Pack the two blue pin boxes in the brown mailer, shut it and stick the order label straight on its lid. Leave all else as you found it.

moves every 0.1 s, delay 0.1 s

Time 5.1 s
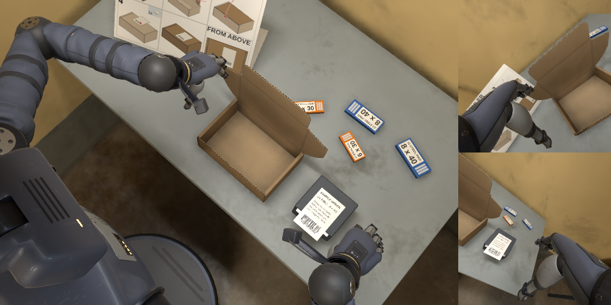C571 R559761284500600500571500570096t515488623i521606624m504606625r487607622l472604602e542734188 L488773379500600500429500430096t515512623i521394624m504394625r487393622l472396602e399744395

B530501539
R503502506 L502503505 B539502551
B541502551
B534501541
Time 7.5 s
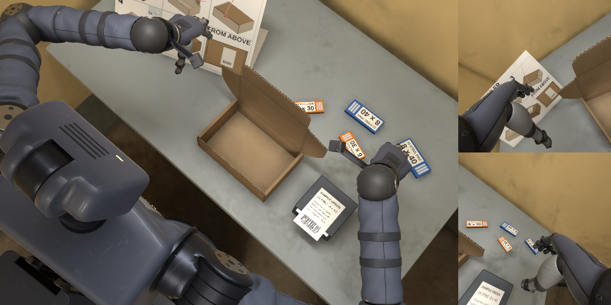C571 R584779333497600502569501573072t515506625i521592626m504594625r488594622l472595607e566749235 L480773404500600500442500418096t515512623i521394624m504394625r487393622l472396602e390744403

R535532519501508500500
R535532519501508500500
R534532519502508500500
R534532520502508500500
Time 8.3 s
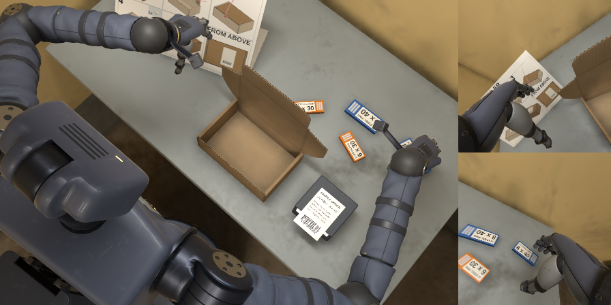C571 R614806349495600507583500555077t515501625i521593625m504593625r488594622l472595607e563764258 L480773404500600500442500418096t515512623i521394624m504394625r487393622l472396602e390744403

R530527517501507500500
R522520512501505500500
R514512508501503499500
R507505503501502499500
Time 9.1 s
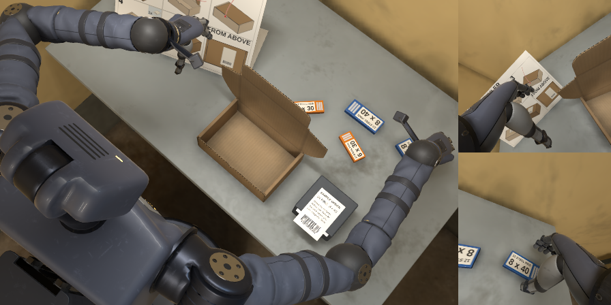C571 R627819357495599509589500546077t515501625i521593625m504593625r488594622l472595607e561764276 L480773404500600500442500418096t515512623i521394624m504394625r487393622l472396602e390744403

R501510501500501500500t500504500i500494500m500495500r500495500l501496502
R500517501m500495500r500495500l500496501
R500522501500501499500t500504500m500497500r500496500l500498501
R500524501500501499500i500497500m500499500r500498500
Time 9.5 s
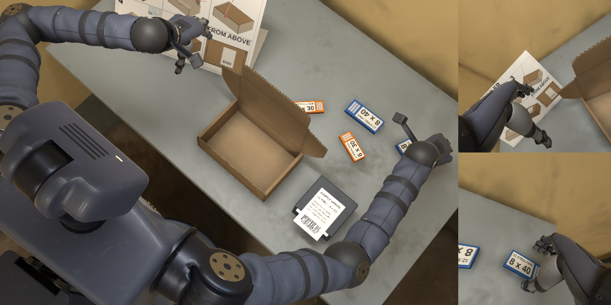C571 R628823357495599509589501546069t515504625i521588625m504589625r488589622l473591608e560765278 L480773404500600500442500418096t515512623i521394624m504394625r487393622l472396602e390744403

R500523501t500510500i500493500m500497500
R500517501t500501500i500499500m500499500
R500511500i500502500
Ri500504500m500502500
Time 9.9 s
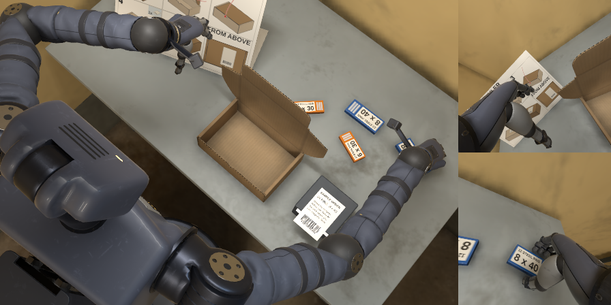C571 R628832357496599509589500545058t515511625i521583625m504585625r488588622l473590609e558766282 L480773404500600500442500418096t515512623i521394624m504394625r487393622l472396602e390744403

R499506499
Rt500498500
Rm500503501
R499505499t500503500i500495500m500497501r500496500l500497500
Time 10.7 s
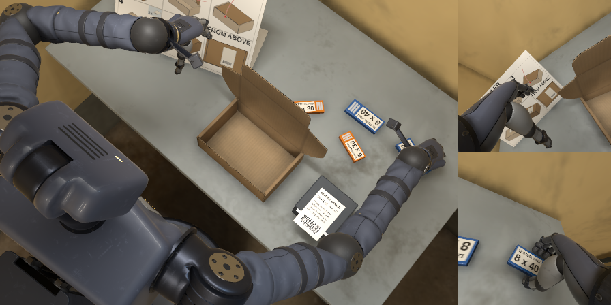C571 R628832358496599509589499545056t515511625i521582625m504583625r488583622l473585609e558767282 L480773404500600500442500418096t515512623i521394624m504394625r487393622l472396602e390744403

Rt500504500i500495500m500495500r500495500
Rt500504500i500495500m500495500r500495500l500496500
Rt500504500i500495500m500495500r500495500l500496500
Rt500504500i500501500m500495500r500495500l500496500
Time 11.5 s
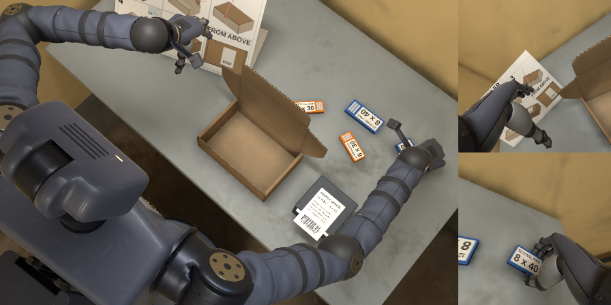C571 R628832357496599509589500545044t515516624i521575625m504574625r488573622l473574609e558767281 L480773404500600500442500418096t515512623i521394624m504394625r487393622l472396602e390744403

Rm500493498
Ri499486497m501492498l500498500
R500499500t501525494
R500494500
R499488499
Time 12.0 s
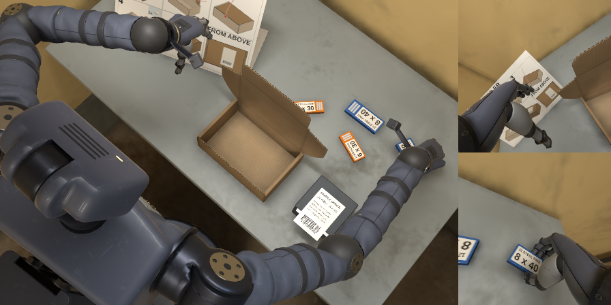C571 R628832357496599509589500545041t516518624i521574625m504574625r487573622l473571609e558767281 L480773404500600500442500418096t515512623i521394624m504394625r487393622l472396602e390744403

R494479498500498500500
R488473496500495500500
R477472492500491501500e507499466
R467473488501486502500
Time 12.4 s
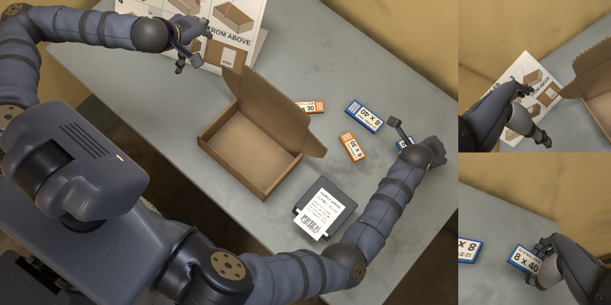C571 R625825357496599509588500548041t516518624i521574625m504574625r487573622l473570609e559767275 L481773404500600500442500418096t515512623i521394624m504394625r487393622l472396602e390744403

R461474485501482502500
R459472482501481502500
R458471479501481502500
R459470478501480501500
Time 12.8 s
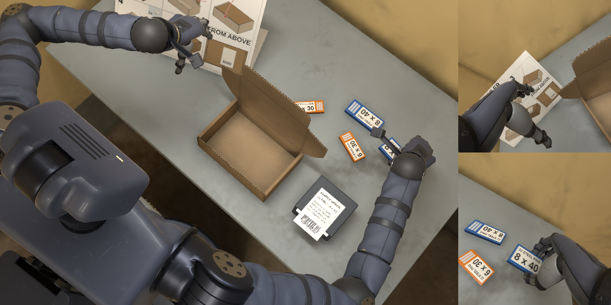C571 R610813351492599509575500567041t516518624i521574625m504574625r487573622l473570609e562766257 L481773404500600500442500418096t515512623i521394624m504394625r487393622l472396602e390744403

R460469477500480501500
R461469476500480502500t500525494r501496499
R462469476501481502500
R463470477501481501500
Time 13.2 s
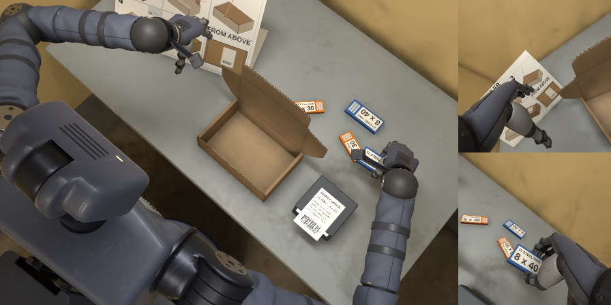C571 R593801341489599506553500585041t516518624i521574625m504574625r487573622l473570609e564757240 L480773404500600500442500418096t515512623i521394624m504394625r487393622l472396602e390744403

R464472478501480501500
R465473479501480501500
R466476481501481501500
R466479484500481501500
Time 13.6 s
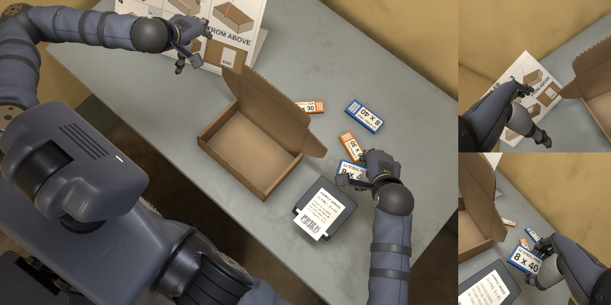C571 R577789331487599505527499596041t516518624i521574625m504574625r488573621l473570609e565745227 L480773404500600500442500418096t515512623i521394624m504394625r487393622l472396602e390744403

R466483487500480501500
R467486490501480500500
R467490494501481500500
R468495498500481500500
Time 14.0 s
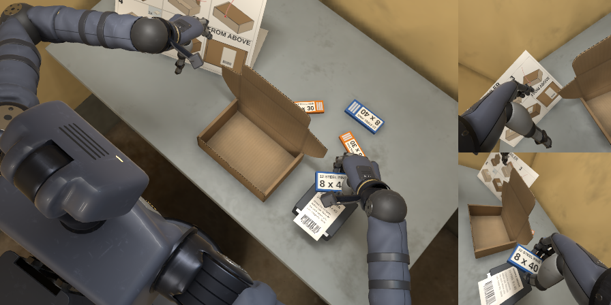C571 R563782325487599501499499600041t516518624i521574625m504574625r488573621l473570609e565735222 L480773404500600500442500418096t515512623i521394624m504394625r487393622l472396602e390744403

R468500503500481500500t499526494m500493499
R468506508501481500500
R468513513500481500500
R468518518500481499500
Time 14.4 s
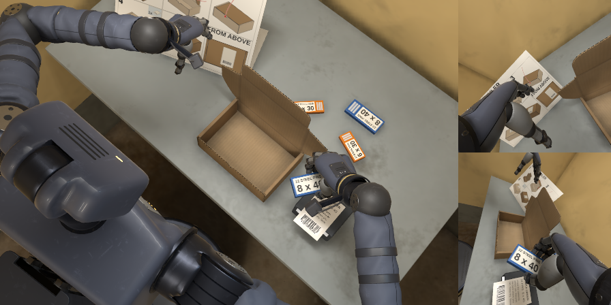C571 R549782326487599498471498596040t515518624i521574625m504574625r488573622l473570609e565742226 L480773404500600500442500418096t515512623i521394624m504394625r487393622l472396602e390744403

R469523524500481499500
R470528528500482499500
R472532531500484499500
R474534532500485499500
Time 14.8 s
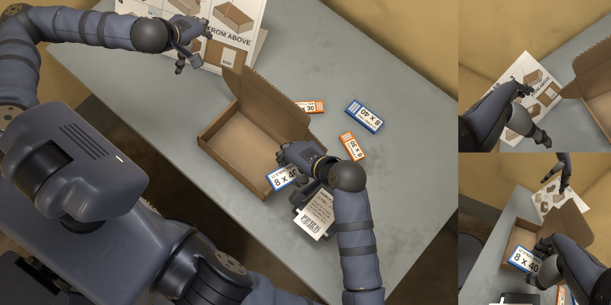C571 R536792336490599495446499584040t515518624i521574625m504574625r488573622l473570609e564759242 L480773404500600500442500418096t515512623i521394624m504394625r487393622l472396602e390744403

R477533532500486499500
R480531530500488499500
R485524523501492499500
R490515515501495500500
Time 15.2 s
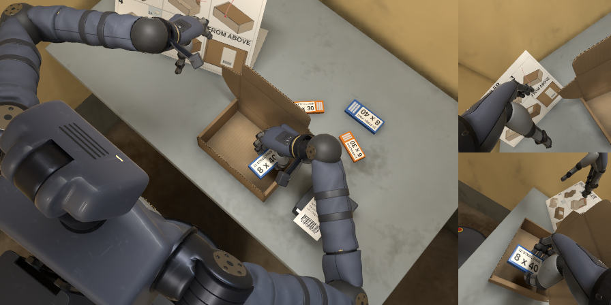C571 R526806349493599492429500571040t515518624i521574625m504574625r488573622l473570609e558770261 L480773404500600500442500418096t515512623i521394624m504394625r487393622l472396602e390744403

R496507507
hold
R500499500
hold
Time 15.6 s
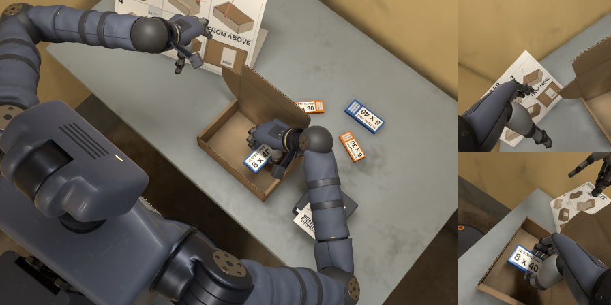C571 R524811353493599492426500567040t515518624i521574625m504574625r488573622l473570609e556772265 L480773404500600500442500418096t515512623i521394624m504394625r487393622l472396602e390744403

R500500500
R500504500
R500510500
R500519500
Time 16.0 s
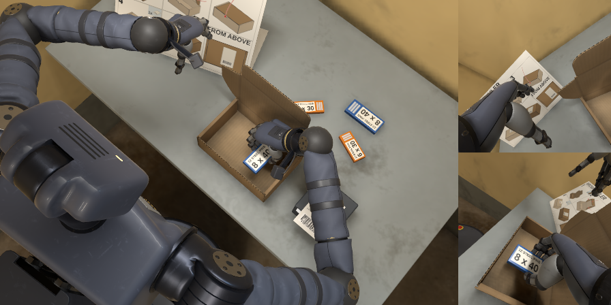C571 R524812353493599492426500568040t515518624i521574625m504574625r488573622l473570609e556772265 L480773404500600500442500418096t515512623i521394624m504394625r487393622l472396602e390744403

R500527500500500499500
R500530500
R500528500
R500522500
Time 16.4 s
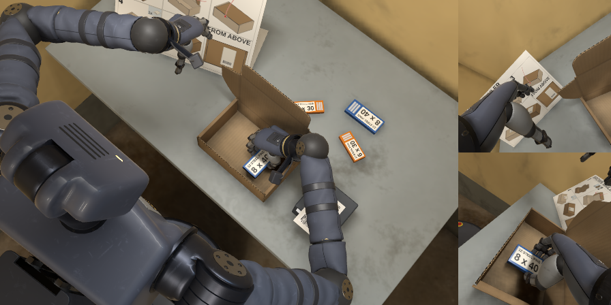C571 R524824353494599492426501568040t515518624i521574625m504574625r488573622l473570609e553775265 L480773404500600500442500418096t515512623i521394624m504394625r487393622l472396602e390744403

R500516501
R500511500
R500506500
R500502500
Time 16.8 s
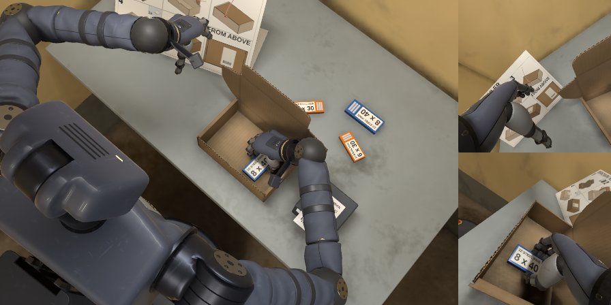C571 R524830354494599492426501568040t515518624i521574625m504574625r488573622l473570609e551777265 L480773404500600500442500418096t515512623i521394624m504394625r487393622l472396602e390744403

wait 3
Rt500513498i500493499m500496499r500498500
Rt500499500i500499500m500499500r500499500
Rt500499500i500502500m500502500r500502500l500502500
Rt500498500i500503500m500503500r500503500l500503500
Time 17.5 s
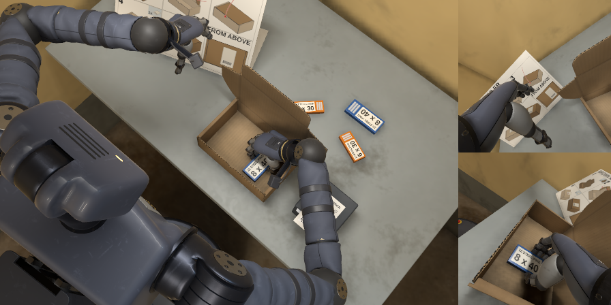C571 R524831354494600492426500568042t515517625i521574625m504574625r488574622l473570609e551777265 L480773404500600500442500418096t515512623i521394624m504394625r487393622l472396602e390744403

Rt500498500i500504500m500504500r500505500l500505500
Rt500493500i500508500m500508500r500508500l500512500
Rt500486500i500515501m500515500r500515500l500519499
Rt500487500i500514500m500514500r500515500l500517498
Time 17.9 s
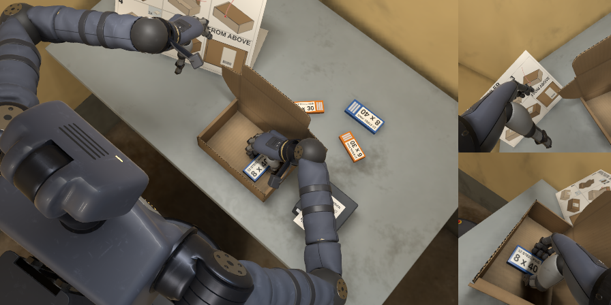C571 R524831354494600492426500568051t515513625i521579625m504579626r488579622l473577610e551777265 L480773404500600500442500418096t515512623i521394624m504394625r487393622l472396602e390744403

hold
Rl500503499
hold
hold
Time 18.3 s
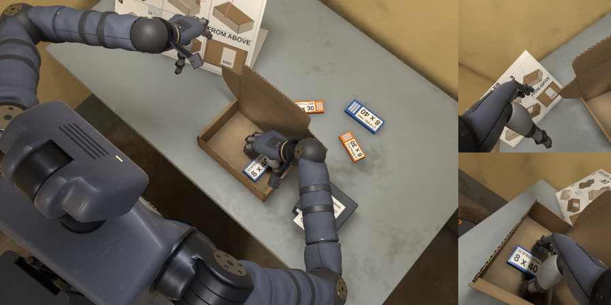C571 R524831354494600492426501568078t515500625i521593625m504593626r488594622l472594607e551777265 L480773404500600500442500418096t515512623i521394624m504394625r487393622l472396602e390744403

hold
R500499500
R500493500
R500484500
R500472498
R500461496500501501500
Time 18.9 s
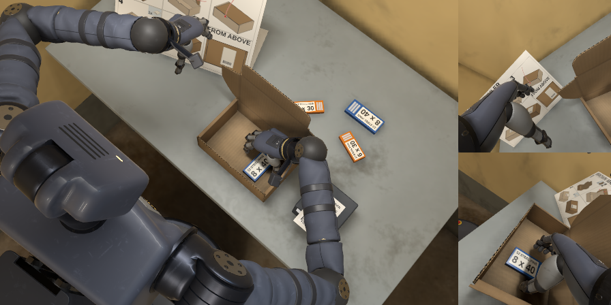C571 R524826354494600492426500568078t515500625i521593625m504593626r488594622l472594607e552777265 L480773404500600500442500418096t515512623i521394624m504394625r487393622l472396602e390744403

R502454491501503503500
R503453482502504504500
R506455474502506506500
R510456470503509507500
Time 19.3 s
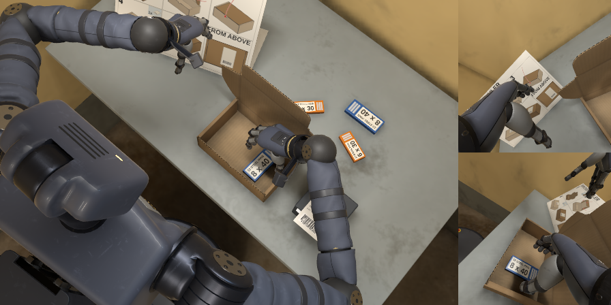C571 R525807348490599495430496571078t515500625i521593625m504593626r488594622l472594607e557771260 L480773404500600500442500418096t515512623i521394624m504394625r487393622l472396602e390744403

R515457469503511508500
R521458471502513508500
R527461476501514508500
R533464481500516508500
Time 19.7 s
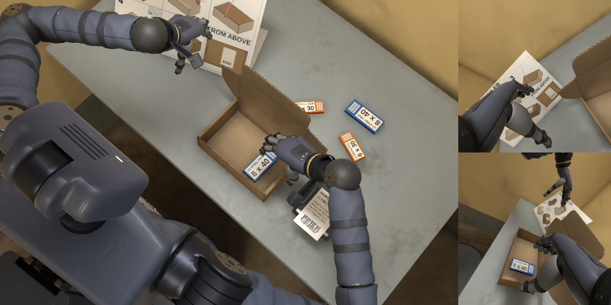C571 R532788336479598502444486581078t515500625i521593625m504593626r488594622l472594607e562761242 L480773404500600500442500418096t515512623i521394624m504394625r487393622l472396602e390744403

R538470488499517508500
R541476495498518506500
R542484502497518505500
R542490509496518504500
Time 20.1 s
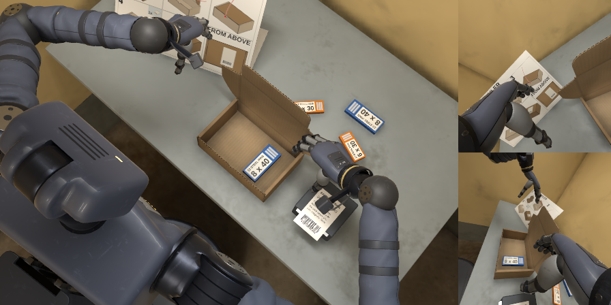C571 R547776332471595508468483593078t515500625i521593625m504593626r488594622l472594607e564749230 L480773404500600500442500418096t515512623i521394624m504394625r487393622l472396602e390744403

R542497515496519502500
R541503519496519501500
R539509523496518500500
R537514527495518499500
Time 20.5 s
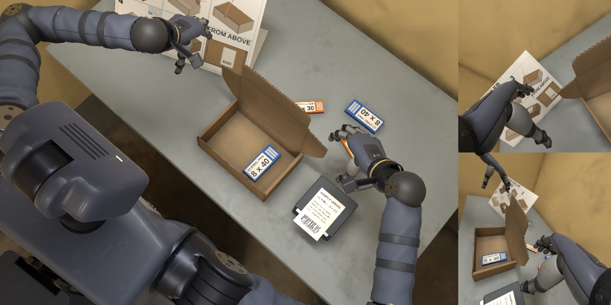C571 R565776339469595510495488599078t515500625i521593625m504593626r488594622l472594607e566748233 L480773404500600500442500418096t515512623i521394624m504394625r487393622l472396602e390744403

R535519530495519498500
R532523533495519497500
R529527535495518497500
R526529537496518496500
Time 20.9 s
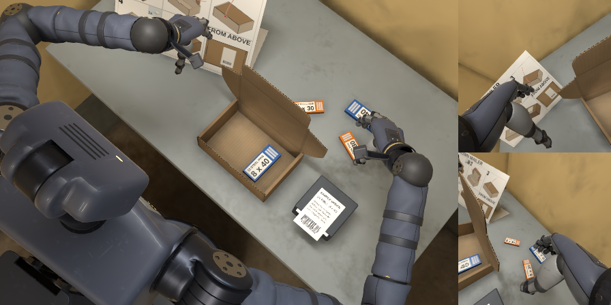C571 R580784352474596511521495598078t515500625i521593625m504593626r488594622l472594607e567754246 L480773404500600500442500418096t515512623i521394624m504394625r487393622l472396602e390744403

R523532538496518495500
R521534539496517495500
R518535540496516495500
R515536540496516494500
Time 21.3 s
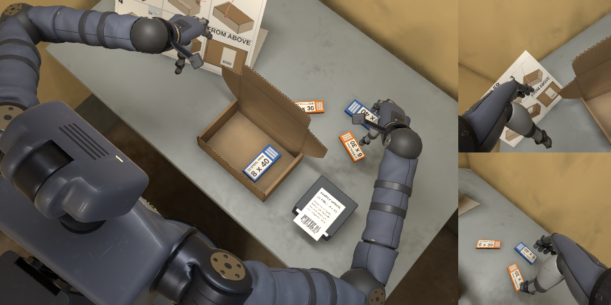C571 R590798368481598510545500589078t515500625i521593625m504593626r488594622l472594607e565760263 L480773404500600500442500418096t515512623i521394624m504394625r487393622l472396602e390744403

R512537539496515494500
R510536537497514494500
R508530531498512494500
R505522522498508496500
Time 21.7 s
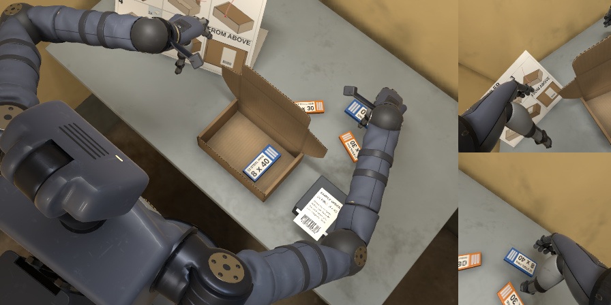C571 R596813383489599508563501577078t515500625i521593625m504593626r488594622l472594607e559764283 L480773404500600500442500418096t515512623i521394624m504394625r487393622l472396602e390744403

R502513512499505497500
R500506505
hold
hold
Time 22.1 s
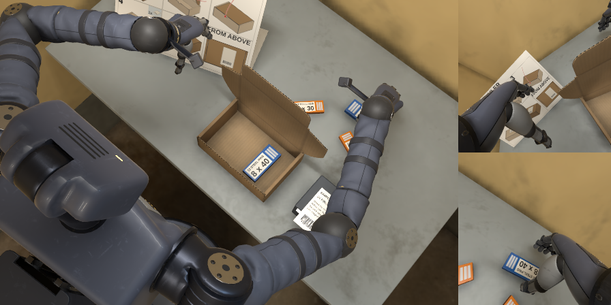C571 R597818388493599507568500573078t515500625i521593625m504593626r488594622l472594607e555764292 L480773404500600500442500418096t515512623i521394624m504394625r487393622l472396602e390744403

hold
R500505500t500504500i500494500m500495500r500496500l500496502
R500510500500499500500
R500518500t500504500i500494500m500495500r500495500
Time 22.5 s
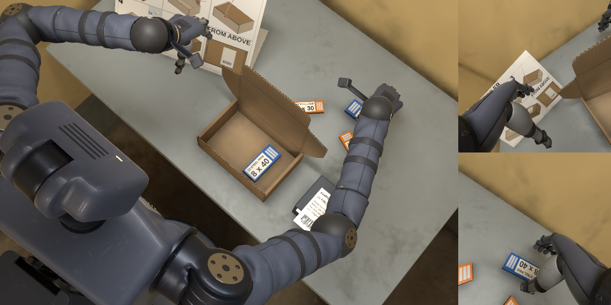C571 R597819388493599507568500573073t515502625i521590625m504590626r488592622l472592608e555765292 L480773404500600500442500418096t515512623i521394624m504394625r487393622l472396602e390744403

R500523500500499500500t500504500i500494500m500495500r500495500l500494501
R500524500t500504500i500494500m500495500r500495500
R500521501t500504500i500495500m500495500r500495500l500495500
R500516500500500500500t500504500i500495500m500495500r500495500l500496500
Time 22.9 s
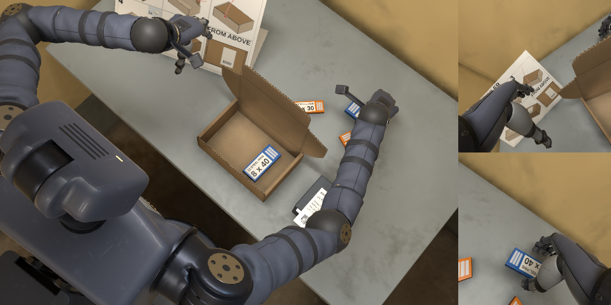C571 R597828388493599507567500574062t515507625i521582625m504584626r488586622l473585610e553766294 L480773404500600500442500418096t515512623i521394624m504394625r487393622l472396602e390744403

R499509500t500504500i500495500m500495500r500495500l500496500
R500504499t500504500i500495500m500495500r500495500l500496500
Rt500504500i500495500m500494500r500495500l500496500
Rt500504500i500495500m500494500r500495500l500496500
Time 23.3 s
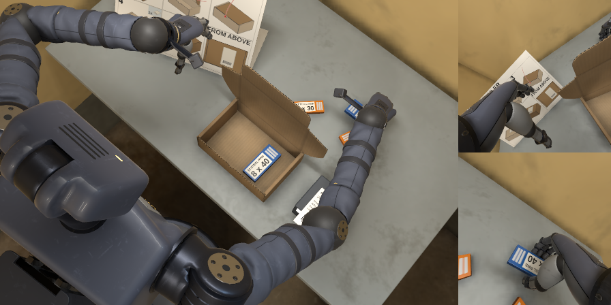C571 R597832388493599507567500574051t515511625i521576625m504578626r488580622l473580609e551767296 L480773404500600500442500418096t515512623i521394624m504394625r487393622l472396602e390744403

Rt500504500i500495500m500494500r500495500l500496500
Rt500505500i500501500m500494500r500495500l500496500
Rt500501500i501500500m500499500r500494500l500495500
R500500500t501511499i500494499m500497499r500493500l500494500
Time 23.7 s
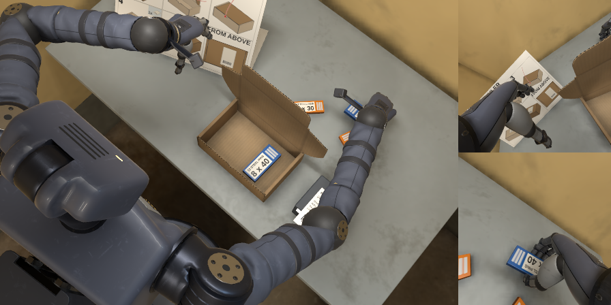C571 R597832388493599507567500574044t515514625i521574625m504573626r488573622l473575609e551767296 L480773404500600500442500418096t515512623i521394624m504394625r487393622l472396602e390744403

Rt501521496i500489498m500494498r500497499
Rt502528494i499487497m500493497r500496499
Rr500496499
Rt501528494i500486497m501491498r500497499l500497500
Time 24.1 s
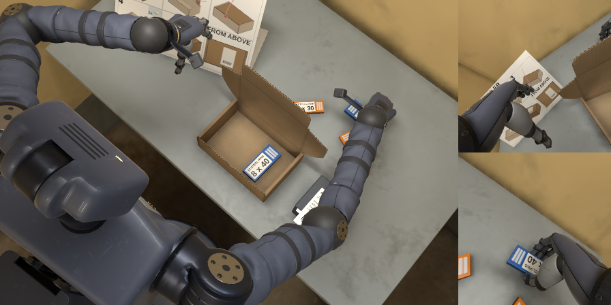C571 R597832388493599507567500574041t516516624i521572625m504572625r488572622l473570609e551767296 L480773404500600500442500418096t515512623i521394624m504394625r487393622l472396602e390744403

Rm501491498r500496499
hold
R500498500r500497499 Lt500496501i500504501m500505500r500505500l500503502
R500494500
R500486499500499500500 Li500506501m500505500r500505500l500503502
